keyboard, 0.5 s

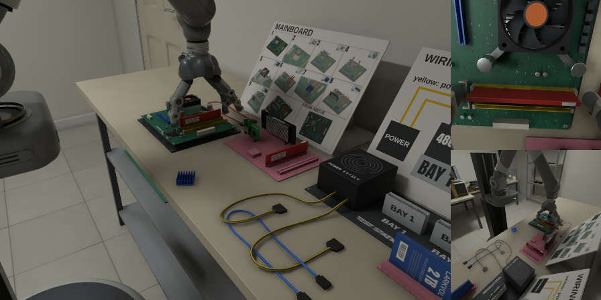R -78 380 936, 0 100 0, 85 0 53, 142, tips 0 -85 175, 30 114 166, 0 81 178, -30 112 167. Camera 434, -1 47 88, 100 2 0

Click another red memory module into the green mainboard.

> d6 r44 s6 e5 z2 thumb 0 -1 0 index 0 5 -5 middle 0 1 0 ring 0 5 -3
